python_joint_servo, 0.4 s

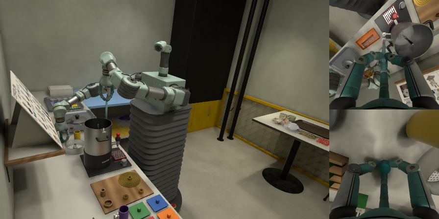R joints 71 35 -92 52 -119 83 94, 599 -346 778, 0 0 -100, 16 99 0, 25, tips 0 -20 146, 18 10 146, -18 10 146. L joints 101 1 -71 96 -128 136 126, 391 -76 1153, 0 -1 -100, 20 98 -1, 6, tips 0 9 146, 10 -6 146, -10 -6 146. Torso joints 397. Base. Camera 909 1035 1573, -63 -69 -35, -77 63 12
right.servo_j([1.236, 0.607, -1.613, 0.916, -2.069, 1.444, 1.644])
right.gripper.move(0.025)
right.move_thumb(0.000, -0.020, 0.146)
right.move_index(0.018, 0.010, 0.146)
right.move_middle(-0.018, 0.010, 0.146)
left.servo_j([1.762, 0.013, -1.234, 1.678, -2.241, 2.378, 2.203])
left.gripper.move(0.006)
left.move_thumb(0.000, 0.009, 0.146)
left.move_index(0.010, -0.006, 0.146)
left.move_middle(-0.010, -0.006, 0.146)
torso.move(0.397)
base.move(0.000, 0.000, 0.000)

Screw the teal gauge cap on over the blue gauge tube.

right.servo_j([1.296, 0.648, -1.627, 1.003, -2.079, 1.504, 1.663])
right.gripper.move(0.008)
right.move_thumb(0.000, -0.004, 0.138)
right.move_index(-0.002, -0.001, 0.135)
right.move_middle(0.001, -0.001, 0.135)
left.gripper.move(0.000)
left.move_thumb(0.000, -0.005, 0.138)
left.move_index(-0.010, 0.005, 0.133)
left.move_middle(0.009, 0.005, 0.133)
